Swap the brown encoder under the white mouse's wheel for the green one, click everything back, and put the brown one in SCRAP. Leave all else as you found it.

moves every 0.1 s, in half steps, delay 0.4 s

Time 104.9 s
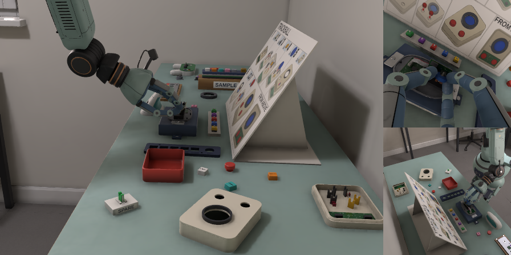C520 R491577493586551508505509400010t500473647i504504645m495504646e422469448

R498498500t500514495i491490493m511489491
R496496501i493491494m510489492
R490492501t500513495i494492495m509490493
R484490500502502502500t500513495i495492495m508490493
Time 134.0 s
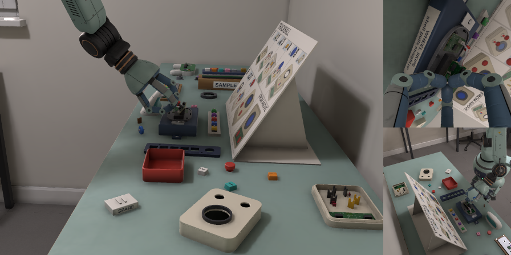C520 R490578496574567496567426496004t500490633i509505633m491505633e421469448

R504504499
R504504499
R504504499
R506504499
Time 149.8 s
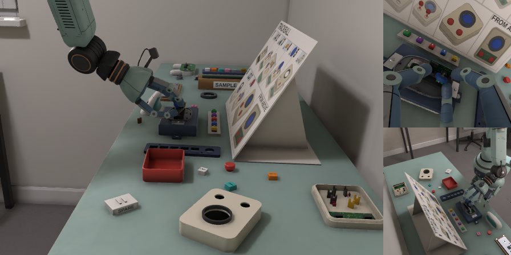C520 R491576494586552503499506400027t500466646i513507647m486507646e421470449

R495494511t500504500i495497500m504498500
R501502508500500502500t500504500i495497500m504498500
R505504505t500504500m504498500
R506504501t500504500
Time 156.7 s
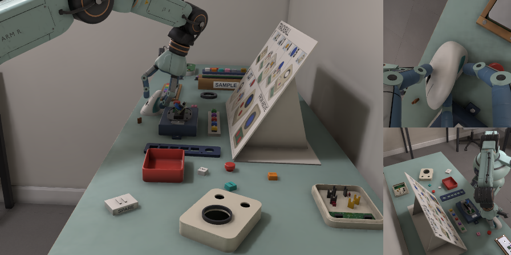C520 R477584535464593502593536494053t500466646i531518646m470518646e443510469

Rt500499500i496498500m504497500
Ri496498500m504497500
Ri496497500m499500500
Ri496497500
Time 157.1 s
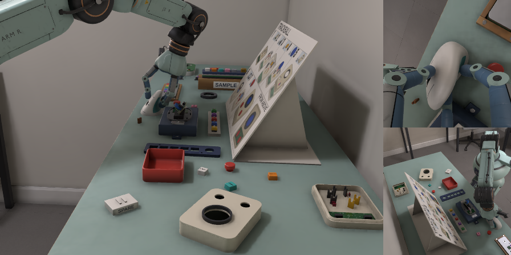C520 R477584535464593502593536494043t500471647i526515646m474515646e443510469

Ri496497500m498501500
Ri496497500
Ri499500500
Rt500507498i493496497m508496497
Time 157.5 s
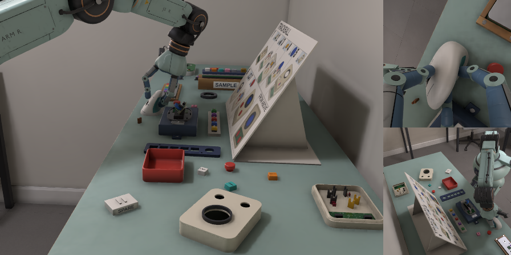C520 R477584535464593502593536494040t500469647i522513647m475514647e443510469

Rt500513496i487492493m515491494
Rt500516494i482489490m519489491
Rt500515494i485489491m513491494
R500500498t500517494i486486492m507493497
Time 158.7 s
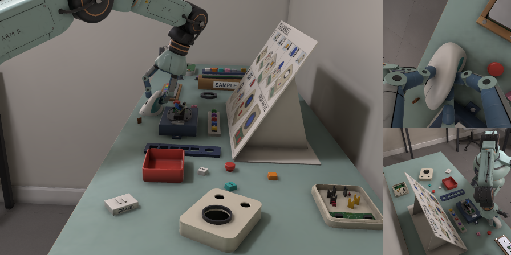C520 R477582535464593502593536494023t500472646i510511644m488510643e443509469

R555444426
R556450420t500517493i499484495m498491498
R554460420498498500500
R545478428
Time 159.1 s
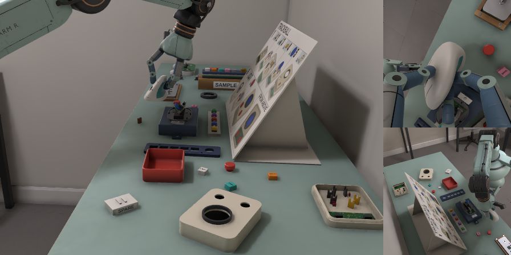C520 R484568526465593502593536495023t500471646i511509644m488510643e445503463

R535500439t500518493m497490499
R525512456
R517516474
R506512487
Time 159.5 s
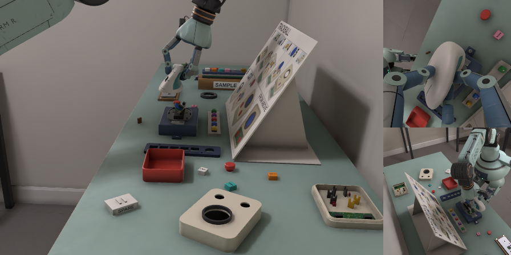C520 R496559509465593502593536496023t500471646i511509644m488509643e449499455

R501504496i499486496
hold
hold
R502518502502502498500t500525489i496484494m500488497
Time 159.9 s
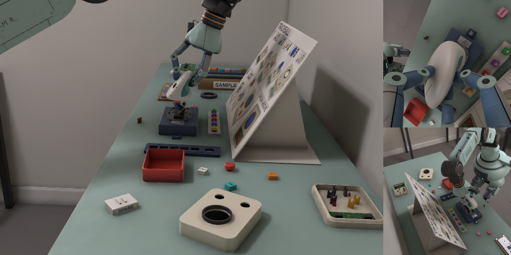C520 R499562502464593501593536495023t500471646i511509644m487509643e451498452

R504536501501502496500t500527487i494482492m502487495
R504542501t500525488m503486495
R502536502502500498500t500524489i495481492
R502528500m502486495
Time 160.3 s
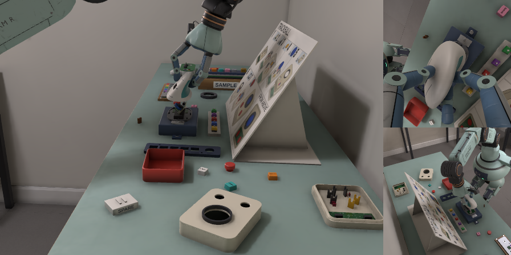C520 R500564502465594502594535495023t500471646i511509644m487509643e451498451

R500520498
R500512500
hold
Ri496481492m501485495
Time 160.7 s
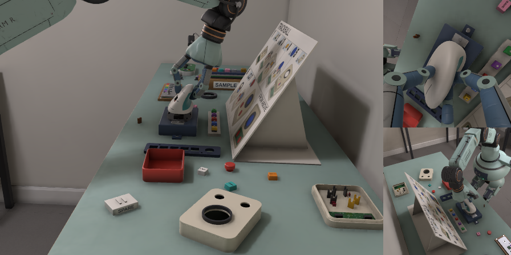C520 R500571502467594503594534495023t500471646i510509644m487509644e451499451

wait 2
R500502500
R500506500
R498508500
R498508500
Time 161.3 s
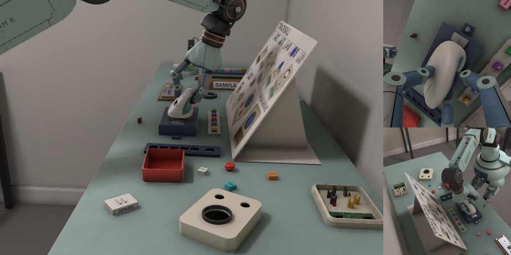C520 R500573502467594503594533495024t500470646i510509644m487509644e451499451

R498508500
R500510500
R500500500
hold
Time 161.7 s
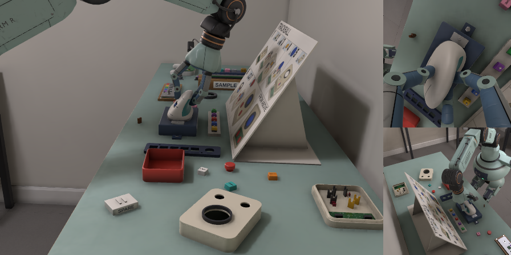C520 R500574503467594503594533495023t500470646i510509644m486508643e451499452

R500500500
hold
hold
Rt500526488i497482493m501486496
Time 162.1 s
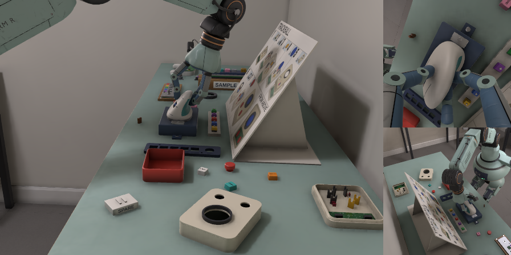C520 R500574503467594503594533495023t500470646i510508643m486508643e451499452

hold
R500504500
R500508500
R500512500
R500516498
R500518498
R500522500i497483494
hold
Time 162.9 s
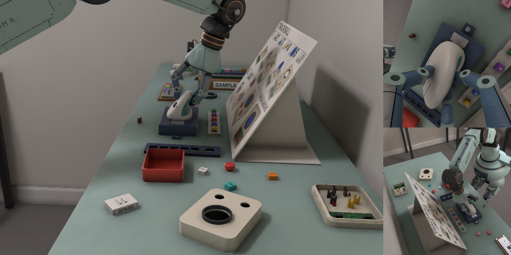C520 R500575503467594503594533495023t500469646i510508643m487508643e451499452

Rt500525491i484490489m514492491
hold
hold
R500506498t500517494i493492494m507494495
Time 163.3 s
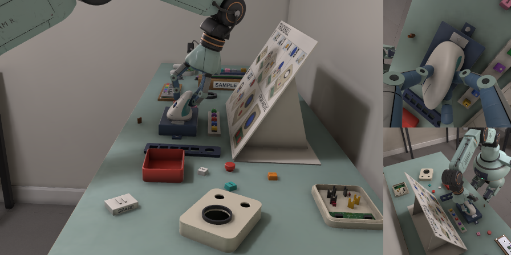C520 R500575503467594503594533495023t500468646i510507643m487507643e452500452

R502498500t500504499i501497500m500497500
R502496500t500497500i505499501m496499501
Rt500495500i507501501m494500501
Rt500494500i510503501m491503501
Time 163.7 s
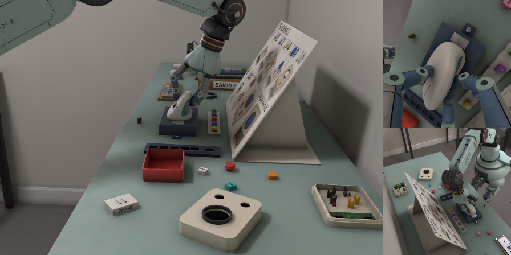C520 R500575503466594503594534495019t500469646i505509641m492509641e452500452

R500496500t500493500i520508503m483507503
R506482499t500497501i518507504m484507504
R510464499500502500500t500502501
R499444496496506499500t500505500
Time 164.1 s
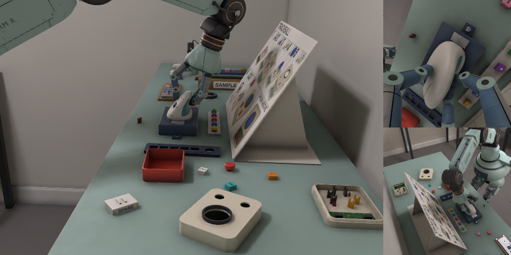C520 R500575502466594503594534495025t500466646i509509642m488509642e451499451

R479430493493510495500t500504500i503501501
R438440490488522487500m499501501
R404462490483532480500
R389486498485534478500
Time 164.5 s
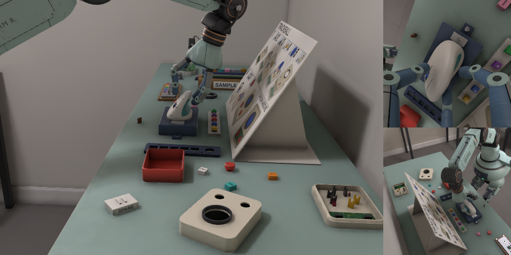C520 R501569502467594503594533494051t500463647i527516646m472516646e451498451

R390510508489532477500
R398540519493532477500
R416560525497530480500
R452570522500524484500
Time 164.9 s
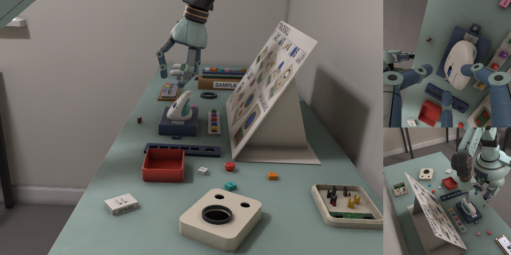C520 R486559500478598499594521474052t500466647i529517646m471517647e434476445

R486570514502518488500
R501558506503512492500
R502544502501506496500
R502524500
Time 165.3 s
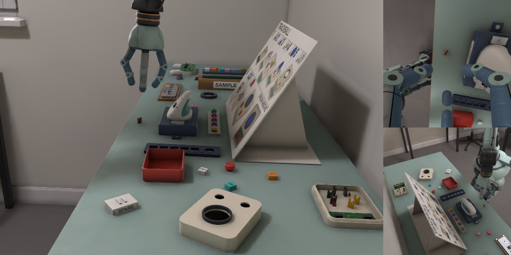C520 R467568504494600498588504452052t500466647i529517646m471517647e423468444

hold
hold
hold
R500518500t500512500i490494500m511494500
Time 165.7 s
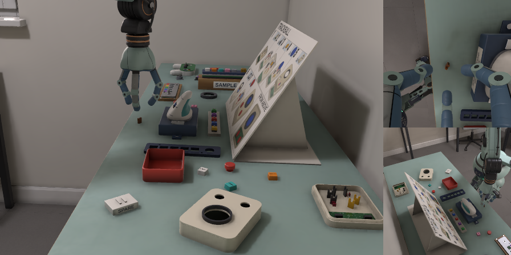C520 R466580506500600499584500446052t500466647i529517646m471517647e425470446

R500534500
R500536500t500512500i490494500m511494500
R500526500t500502499i498499499m503498499
R500520500t500505498i494496497m507496497
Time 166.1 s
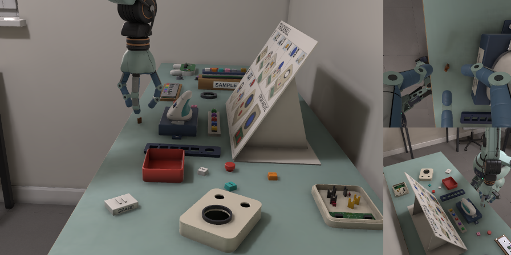C520 R466581506500600500584500446048t500468647i528516646m472516647e425471447

R500514500t500501500i499499500m502499500
R500508500t500505499i494496498m506496498
Rt500507498i491495497m509495496
Rt500502501i498499501m501500501
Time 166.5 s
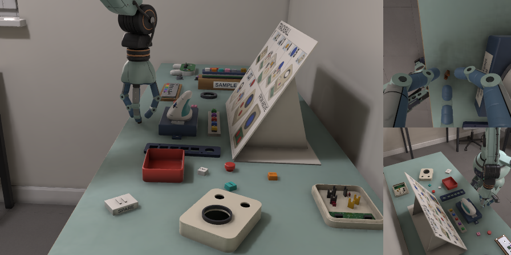C520 R466588506500600500584500446027t500478646i519511646m482511646e427473449

Rt500501500i500500501m501500500
Rt500496502i505503503m495503503
Rt500503499i497499499m503498499
Rt500503501i498499501m501499501
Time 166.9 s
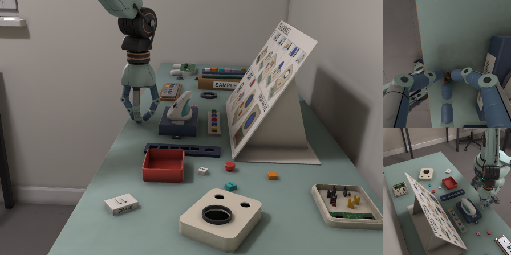C520 R466589506500600500584500446011t500484645i512506644m489506643e427474449

R500502502
Rt500503501i498499501m502499501
Rt500504501i497498501m503498501
Rt500505500i496498500
Rt500505500i496498500m504498500
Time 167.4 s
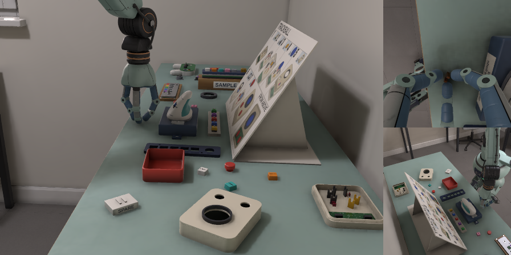C520 R466589506500600500584500446012t500485646i512507646m488507645e427474450

Rt500502499i498499499m502499499
Rt500504497i494496496m506496496
Rt500505497
hold
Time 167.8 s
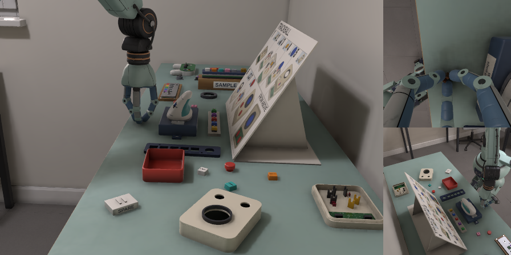C520 R466589506500600500584500446007t500489647i510506647m490506647e427474450

Rt500505498i496497498
Rm504497498
Rt500504498i498497498m502498499
Rm501498499
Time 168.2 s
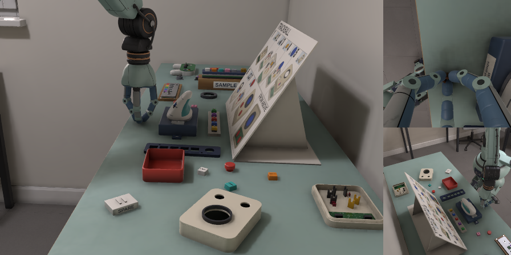C520 R466589506500600500584500446005t500489647i509506646m492505646e428474450

hold
Ri498496499
Rm501497499
hold
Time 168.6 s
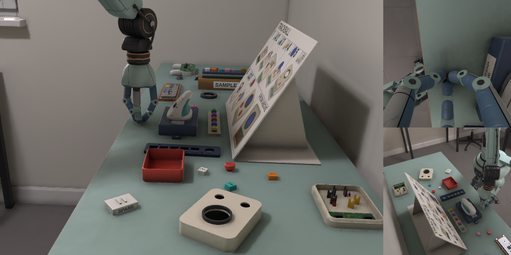C520 R466589506500600500584500446004t500489647i509506646m492505646e428474450

hold
hold
R500496500
R500492500
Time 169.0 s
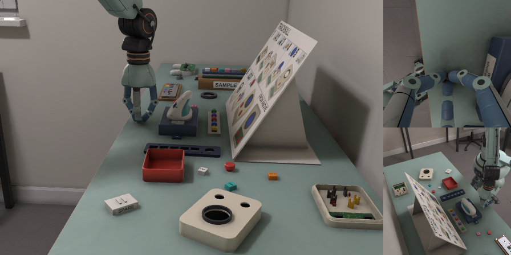C520 R466589506500600500584500446005t500489647i509506646m492505646e428474450

R500486500
R500478498
R497464490500502500500
R493456477500506500500
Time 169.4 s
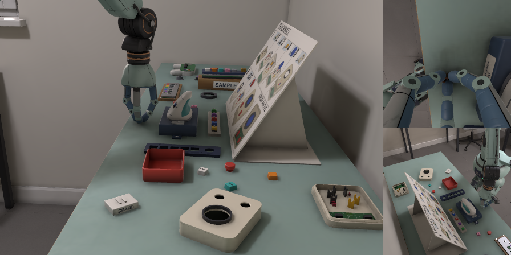C520 R467589506500600500584500446005t500489647i509506646m492505646e427473449

R487466443500522500500
R486480409498536502500
R504482393498544502500
R530480391498546502500
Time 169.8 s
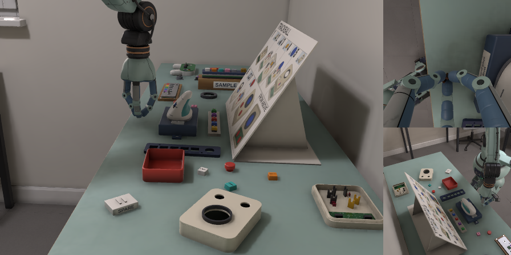C520 R466583504500600500584500445005t500489647i509506646m492505646e425470445

R546480389498548500500t500506497i498496498m501497499
R551484393498548500500i497495498
R551486393498548500500m501496499
R550486389498548500500
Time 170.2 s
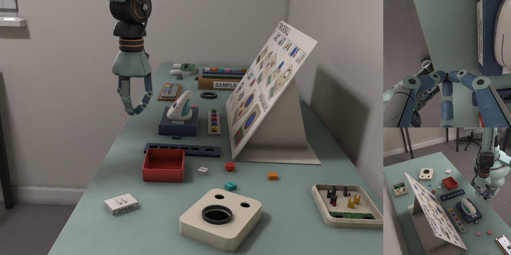C520 R466577485499600500566501425005t500489647i509506646m492505646e420462432

R546488389498546498500
R545492391498544498500
R538502404498540498500
R532510421498532498500
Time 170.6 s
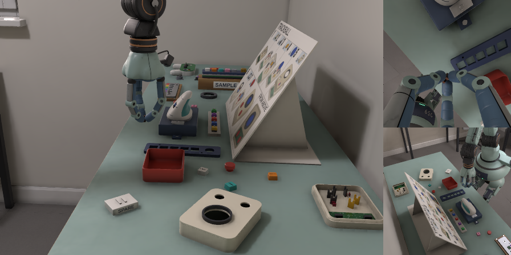C520 R476574461498600500534501406005t500489647i509505646m491505646e419459423

R520522449498518498500
R509530479t500505498i498496498m502498499
R503522494t500504498i499497498m501498499
R502508498
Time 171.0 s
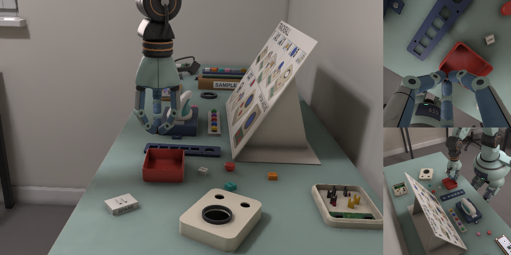C520 R485573439499600501503501400005t500489647i509505646m491505646e420459418

hold
Rt500505498
R500504502
R500522500
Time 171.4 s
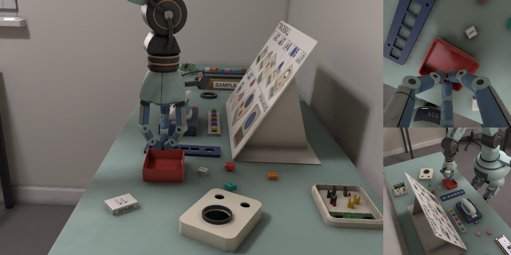C520 R487578434500600500498500400005t500489647i509505646m491505646e422460418

R498540496
R499540496
R500530498t500504498i498499500m503497499
R498516500
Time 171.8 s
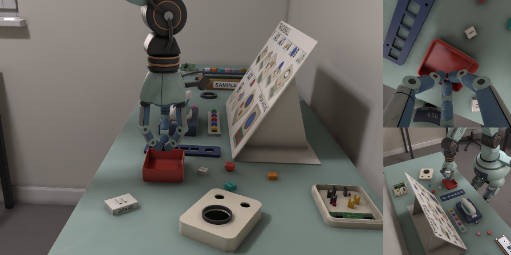C520 R487578434500600500498500400005t500490647i509505646m491505646e424461418

hold
hold
hold
R500502500
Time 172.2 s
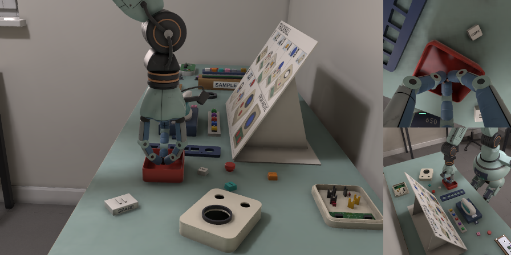C520 R487586434499600500498500400005t500490646i509504646m490505647e427463419

R500506500
R500510500
R500510500
R500510500t500503498m504497497
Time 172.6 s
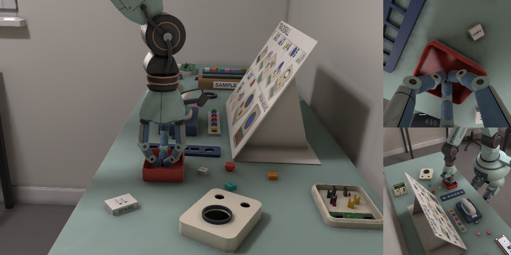C520 R487586434500600500499500400004t500490646i509505646m490505647e427463419

R502510500
R500498500
R500496500
hold
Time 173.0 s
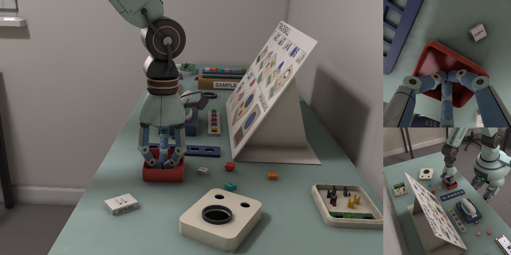C520 R487588434500600500499500400004t500490646i509505646m491505647e429464419

Ri497499499m503496498
hold
hold
Rt500503499i498500499m503497498
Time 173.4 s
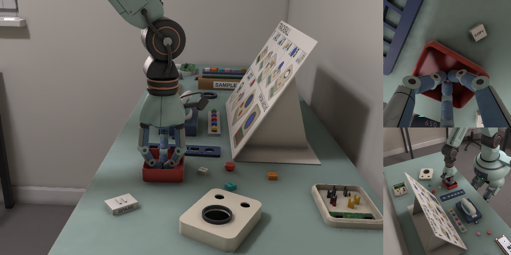C520 R487588434500600500499500400004t500490646i509504646m491505646e429464419

Rt500501500i499500500m501499500
Rt500499500i501500500m499501500
Rt500497500i503501500m498502500
Rt500495500i505502500m496502500
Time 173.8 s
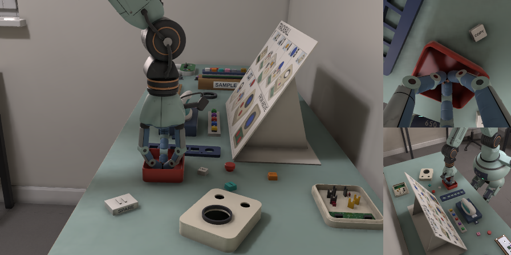C520 R487588434500600500499500400004t500490646i509505646m491505646e429464419

Rt500492500i507504500m493504500
Rt500494500m494503500
Ri504503500
Ri504502501m495502501
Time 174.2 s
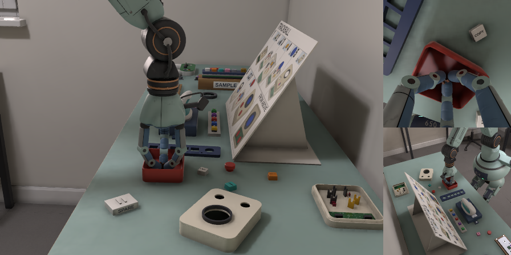C520 R487588434500600500499500400009t500487646i511506646m489506646e429464419

Ri505502501
Ri506502502m494502502
Ri507502501m493502502
R500498500i508502502
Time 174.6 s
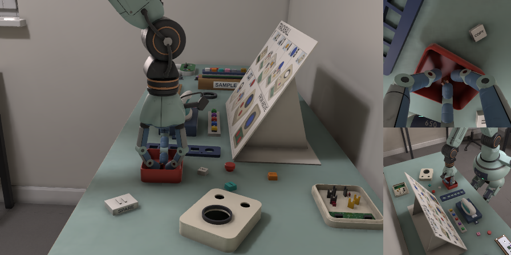C520 R487588434500600500499500400017t500481646i513509646m487509645e428464419

R500482500m492502502
R500462500i508501502m492501502
R500436500m496500501
R500414500i499499500m502499500
R500406500i497499499m504499499
R500414500i496499499
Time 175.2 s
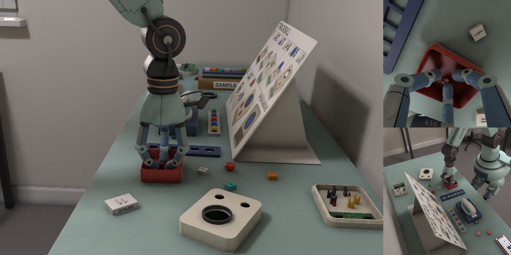C520 R487586434500600500499500400024t500481646i518510647m482510647e426462419

R500432500
R500450500
R500472500i499500500
hold
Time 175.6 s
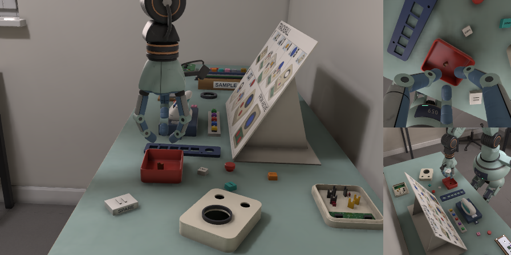C520 R487567434500600500498500400024t500481646i519510647m482510647e416457416

hold
hold
hold
hold
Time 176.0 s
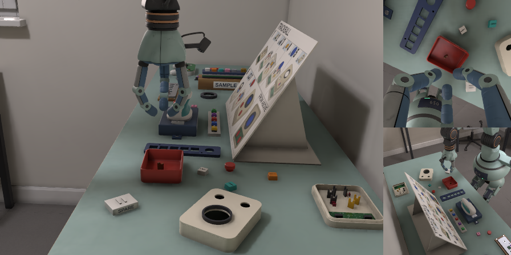C520 R487558434500600500498500400022t500481646i517510646m483510646e412456415

hold
hold
hold
hold
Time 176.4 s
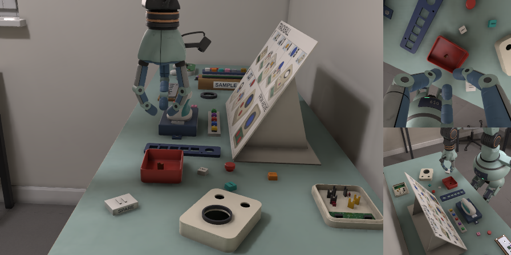C520 R487558434500600500498500400022t500481646i516510646m483510646e413456415

hold
hold
hold
hold
